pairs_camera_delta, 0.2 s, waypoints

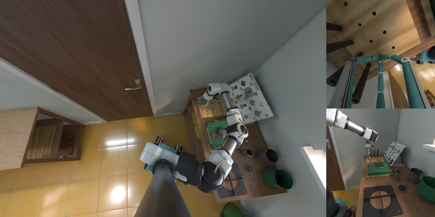R 400 -54 1188, 0 37 93, -82 53 -21, 5, tips 0 -10 199, 7 4 199, -8 5 199. Base. Camera 1136, 0 -37 -93

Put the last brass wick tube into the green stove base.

position x=+0 y=-4 z=-9 grip=-5 thumb thumb_x=+0 thumb_y=+7 thumb_z=-2 index index_x=-9 index_y=-5 index_z=-4 middle middle_x=+9 middle_y=-7 middle_z=-4 | base forward=+0 left=+0 turn_left=+0.0
